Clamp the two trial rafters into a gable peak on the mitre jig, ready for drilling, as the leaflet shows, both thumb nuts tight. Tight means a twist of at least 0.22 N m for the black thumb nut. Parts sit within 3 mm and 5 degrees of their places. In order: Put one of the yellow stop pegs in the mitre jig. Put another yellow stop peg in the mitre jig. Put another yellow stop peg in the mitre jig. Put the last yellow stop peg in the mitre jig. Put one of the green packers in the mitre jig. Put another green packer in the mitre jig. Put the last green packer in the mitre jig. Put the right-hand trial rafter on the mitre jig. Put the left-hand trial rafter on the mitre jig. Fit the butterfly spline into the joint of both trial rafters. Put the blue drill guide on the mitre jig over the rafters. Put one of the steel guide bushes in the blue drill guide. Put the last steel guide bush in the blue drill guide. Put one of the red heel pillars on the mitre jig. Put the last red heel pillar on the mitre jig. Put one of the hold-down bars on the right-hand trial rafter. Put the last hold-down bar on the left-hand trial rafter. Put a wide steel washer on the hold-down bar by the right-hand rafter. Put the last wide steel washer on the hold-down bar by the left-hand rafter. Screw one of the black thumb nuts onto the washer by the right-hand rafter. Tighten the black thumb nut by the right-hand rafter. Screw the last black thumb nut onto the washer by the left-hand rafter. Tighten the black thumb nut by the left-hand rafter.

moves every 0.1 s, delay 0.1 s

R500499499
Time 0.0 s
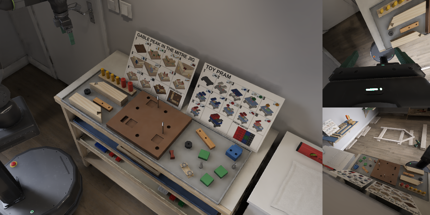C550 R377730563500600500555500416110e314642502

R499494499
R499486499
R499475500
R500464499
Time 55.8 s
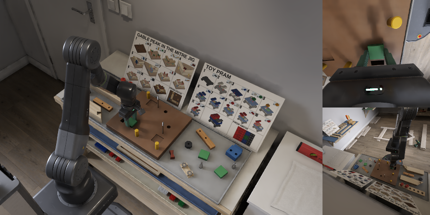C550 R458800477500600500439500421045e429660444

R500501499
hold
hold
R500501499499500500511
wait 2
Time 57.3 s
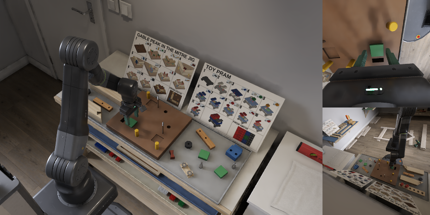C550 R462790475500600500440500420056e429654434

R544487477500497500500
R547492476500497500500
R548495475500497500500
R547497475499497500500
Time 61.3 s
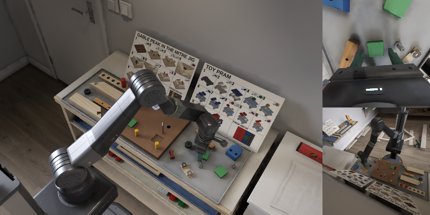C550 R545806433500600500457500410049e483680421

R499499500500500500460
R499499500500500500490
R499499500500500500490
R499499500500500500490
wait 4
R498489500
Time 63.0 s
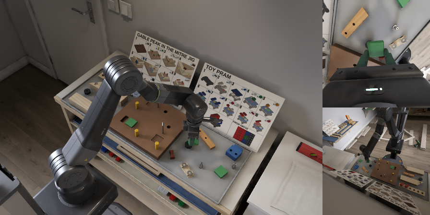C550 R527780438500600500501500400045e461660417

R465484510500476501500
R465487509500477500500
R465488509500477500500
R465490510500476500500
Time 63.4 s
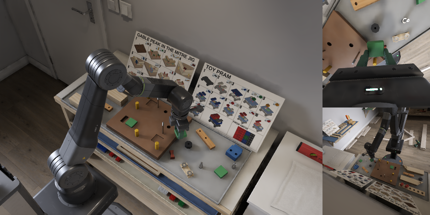C550 R512774443500600500536500407045e449653416

R465492510500476501500
R465494509500476501500
R466497509500477500500
R469501508500479500500
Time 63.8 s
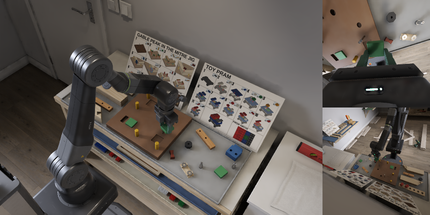C550 R497772447500600499567500425045e440649415

R474506507500482500500
R483516505500489500500
R492526502500495501500
R497537500
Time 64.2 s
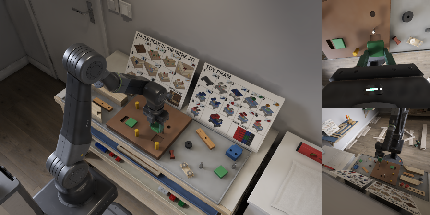C550 R490779450499600499579500439045e439650419

R499543499501500500500
R499536499
R499524499
R500511500
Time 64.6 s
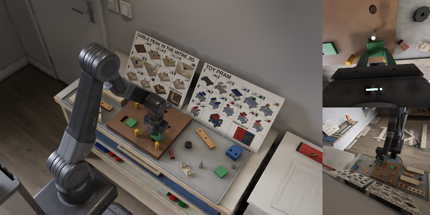C550 R490794450499600500579500439045e447657427

R500503500
hold
R499499499
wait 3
R499500499
hold
hold
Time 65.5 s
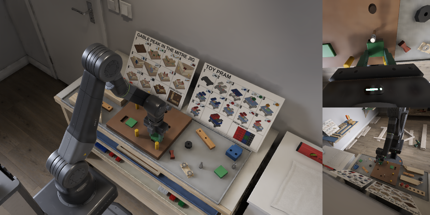C550 R490796450499600500579500439045e448657428

R500499499
hold
R499501499
R499506500
R499508500
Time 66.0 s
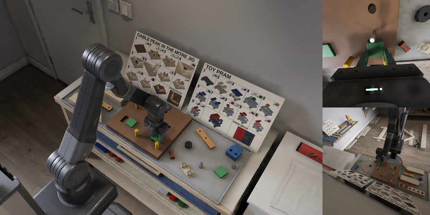C550 R490796449499600500579500439045e448658429

R500508500
R500507499500500499500
R499506499
R499505499
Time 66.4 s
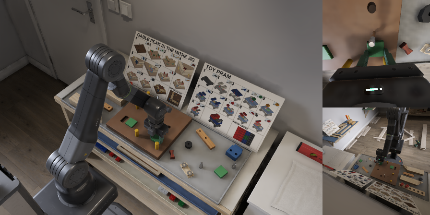C550 R490799450500600500579500439045e450660431

hold
hold
R499501499500500500511
hold
hold
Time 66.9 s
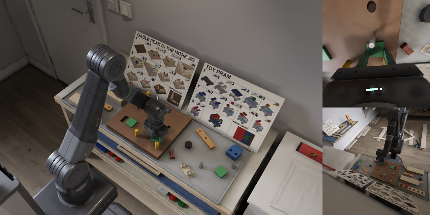C550 R490800449500600500579500439045e450660431

hold
R500494500
R500484500
R505477496500497500516
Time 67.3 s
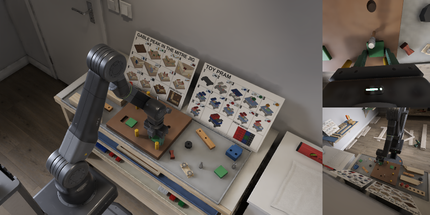C550 R490799450500600500579500439056e449659429

R515476490500491500500
R526480485500487500500
R534486482500483500500
R537491480500481500500
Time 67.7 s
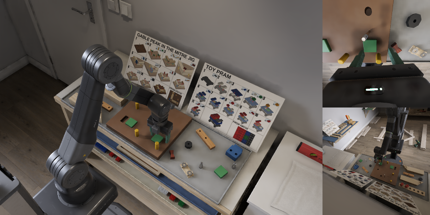C550 R498790445500600500587500451072e450656422

R538494479499481500500
R538495479499481499500
R538497479500480499500
R538499478500480499500
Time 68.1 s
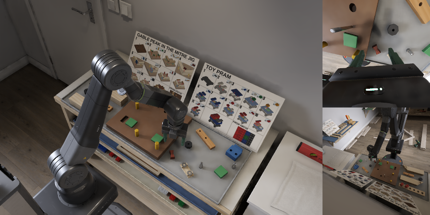C550 R515788436500600499598500479072e459659417

R538500479500481499500
R537501479500481500500
R537501479500480500500
R538502479500480499500
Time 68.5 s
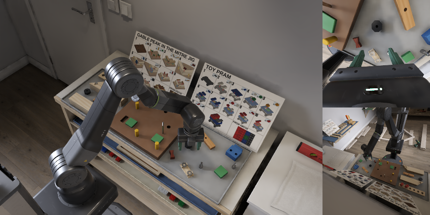C550 R532788427499600500600501508072e469664413

R537504479500481499500
R537505479500481500500
R538507479500481500500
R537509480500481499500
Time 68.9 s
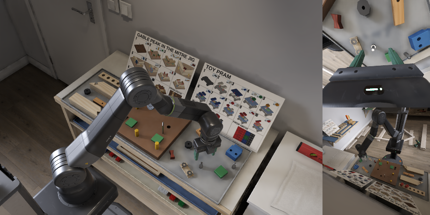C550 R549790417499600500593501537072e481673409

R535512480500481499500
R529515484500485499500
R519517489500490499500
R509512494500495499500
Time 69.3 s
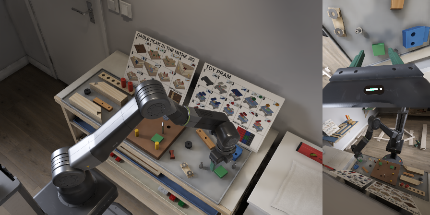C550 R563797410500600500581500559072e490682406

R503505498
hold
hold
hold
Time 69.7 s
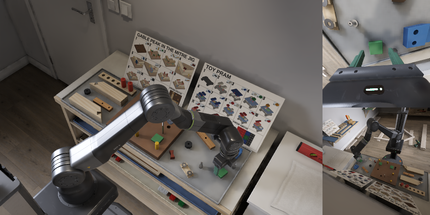C550 R565799409500600500579500561072e491684406

hold
hold
R498498500
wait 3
R499508500499499500500
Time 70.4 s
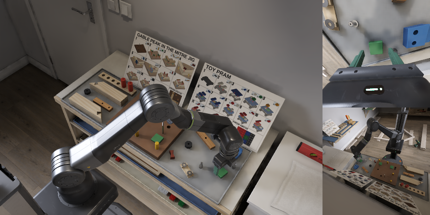C550 R565799409500600500579500561072e491683406

R498515500
R498517500
R499513500
R499508499
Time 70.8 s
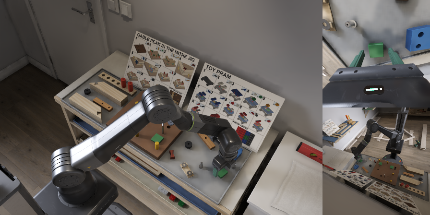C550 R564805409500600499579501562072e494687407

hold
hold
R499498500500500500460
R499498500500500500460
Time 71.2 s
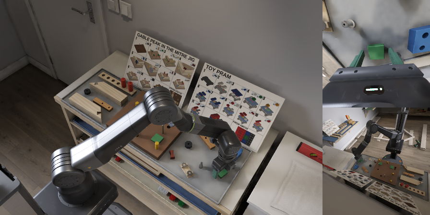C550 R564807409500600499579501562072e494688407

R499499500500500500460
hold
R499499500500500500460
R499499500500500500490
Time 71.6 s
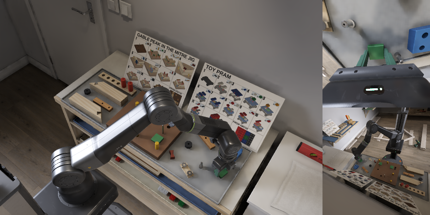C550 R565807409500600499579501562045e494688407

R499499500500500500490
R498499500500500500490
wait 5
R499489500
R497478503
R490468511500499499500
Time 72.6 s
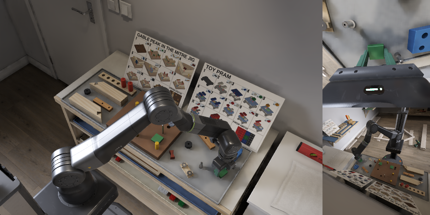C550 R564804409500600499579501562045e492685407

R483463520
R476464528500498500500
R471469533500497501500
R469475536500497501500
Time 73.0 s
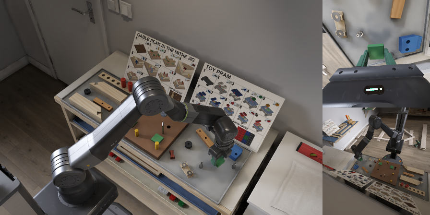C550 R557789419500600499577500564045e481674411

R468478538500497500500
R467481539500497500500
R466483540501497500500
R466486540501497501500
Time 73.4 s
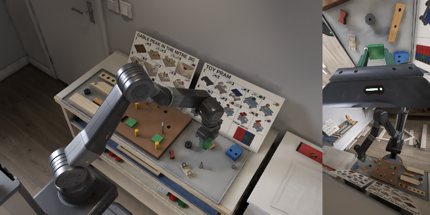C550 R543780436501600499574500567045e469666418

R466487540500497501500
R465488541500497500500
R465489541500497500500
R465490541501497500500
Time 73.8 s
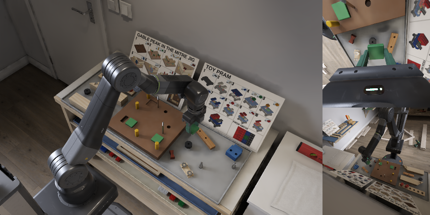C550 R529775454500600499571500570045e459662424

R466492541501497500500
R466492541500497500500
R465493541500497501500
R465495541501497501500
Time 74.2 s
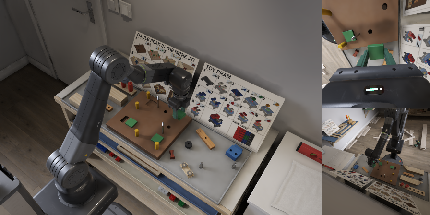C550 R514772472500600499568501573045e450660431

R465496541501497500500
R465497541500497500500
R465499541500497500500
R466501541501497500500
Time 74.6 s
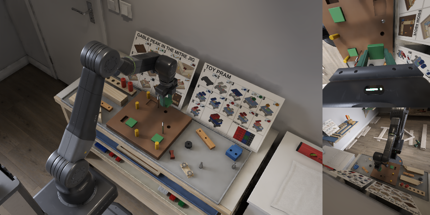C550 R497771493500600499564501577045e442661438

R466504540501497501500
R469508536500498501500
R474513531500498500500
R484520519
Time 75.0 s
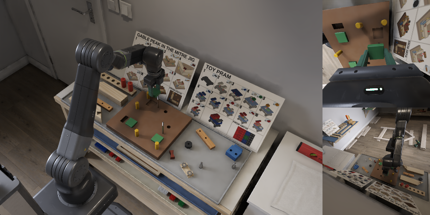C550 R485773507500600499562501579045e437665448

R494528506
R499537500
R500542499
R500535499
